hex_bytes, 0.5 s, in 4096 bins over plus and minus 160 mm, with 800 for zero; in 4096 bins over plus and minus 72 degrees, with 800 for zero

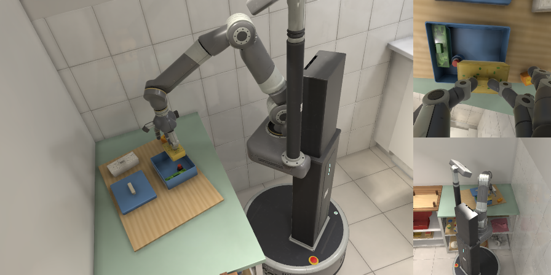R -304 886 1044, 0 100 0, -51 0 86, 18, tips 0 -20 175, 30 95 177, 0 20 178, -30 98 175. Base. Camera 1019, -11 64 76, 99 16 0

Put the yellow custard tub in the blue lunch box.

7FA7E491F8027FF805FB9800800800800800800800800800800800800800800800
